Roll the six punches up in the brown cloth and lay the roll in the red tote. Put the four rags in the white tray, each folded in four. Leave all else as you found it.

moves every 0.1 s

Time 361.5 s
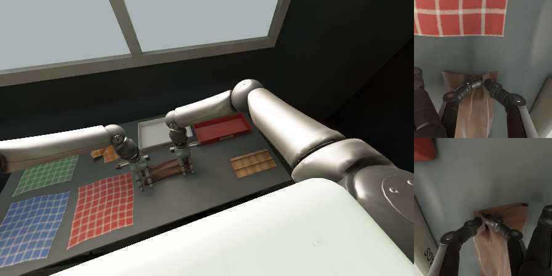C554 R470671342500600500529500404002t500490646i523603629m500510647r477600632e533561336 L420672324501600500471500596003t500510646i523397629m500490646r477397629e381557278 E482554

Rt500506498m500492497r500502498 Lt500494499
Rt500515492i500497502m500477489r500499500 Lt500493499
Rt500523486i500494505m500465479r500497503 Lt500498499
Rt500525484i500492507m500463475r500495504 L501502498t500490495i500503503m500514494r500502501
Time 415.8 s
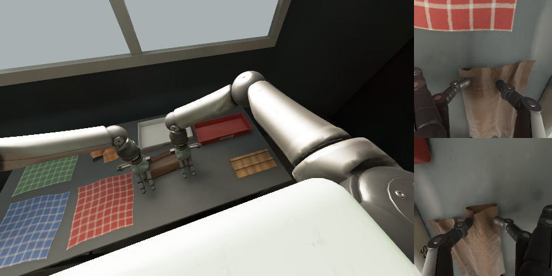C554 R472669339500600500529500404037t500472645i523603629m500527646r477598633e533555336 L423671321500600500470500596048t500534645i523397629m500468647r477397629e381554278 E482554

R501501499
L502499499
hold
Rr500504496 L501499499
hold
R501500500 L501500499
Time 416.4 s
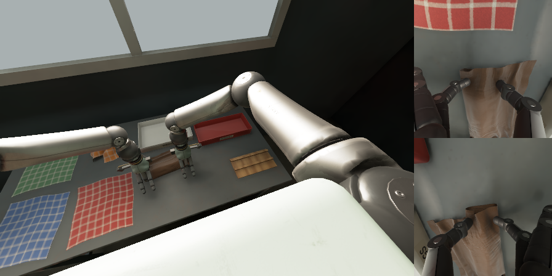C554 R472669339500600500529500404037t500472645i523603629m500527646r477598633e533556336 L423671321501600500471500596048t500534645i523397629m500468647r477397629e381554278 E482554

R501502499r500506494 L501503499
R501504499 L501504499
R501504499 L501504500
R501504499r500504496 L501504499
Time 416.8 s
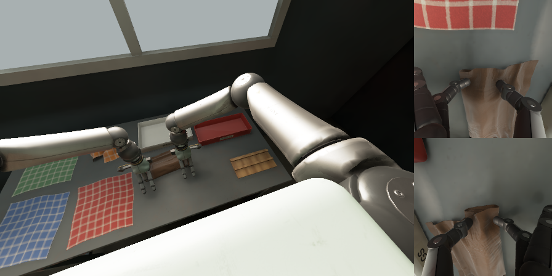C554 R471671339500600500529500404037t500472645i523603629m500527646r477599632e533557336 L423672321501600500471500596048t500533645i523397629m500468646r477397629e382555279 E482554

R502504500
L500503499
Rt500499501 Lm500499501
Rt500498501
R502503499r500504496
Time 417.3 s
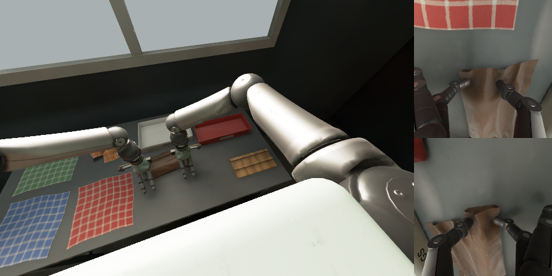C554 R471671339500600501529501404037t500472645i523603629m500527646r477598633e532557336 L423672322501600500471500596048t500533645i523397629m500468646r477397629e382555279 E482554

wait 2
Rt500502501m500498501 L501502499t500497501m500503501
Rt500504500m500496500 Lt500495501m500504501
R501502499 Lt500495500
Rt500505500m500495500 Lt500495500m500505500
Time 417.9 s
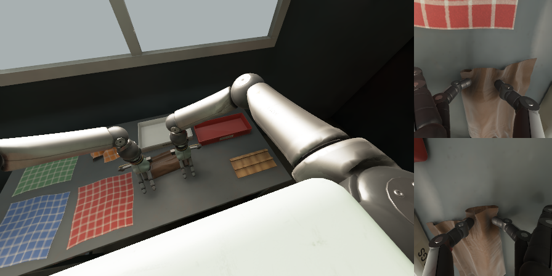C554 R471671339500600501529501404032t500474645i523603629m500524646r477598633e533557336 L423672322501600500471500596042t500531645i523397629m500471646r477397629e382555279 E482554

Rm500496500 Lt500494500m500505500
R502503498t500504500m500496500
Rt500504500m500496500 Lt500495500m500504501
Rt500504500m500496500 Lt500495500m500504501
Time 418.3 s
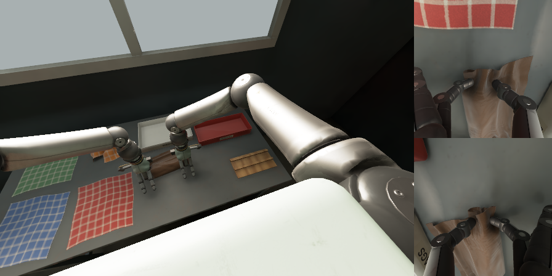C554 R471671339500600501529501404023t500478644i523603629m500519646r477598633e532557336 L423672322501600501471500596032t500526645i523397629m500476646r477397629e382555279 E482554

Rm500496500 Lt500495500m500504501
Rt500504500m500496500 Lt500495500m500505500
Rm500496500 L500503498t500495500m500505500
Rt500504500m500496500 Lt500494500m500505500
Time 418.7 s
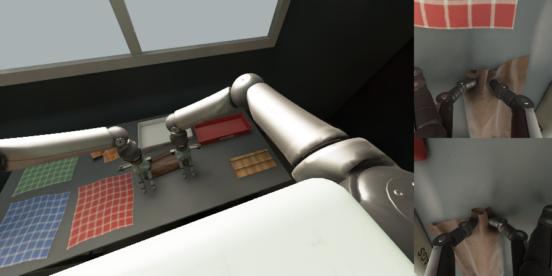C554 R471671339499600501529501404017t500481644i523603629m500516646r477598633e532557336 L423672322501600501471500596023t500522645i523397629m500481646r477397629e382555279 E482554

R503502499m500496500 Lm500505500
Rt500504500m500496500 Lt500494500
R503503499m500496500 Lt500494500m500504501
Rt500504500m500496500 Lm500504500
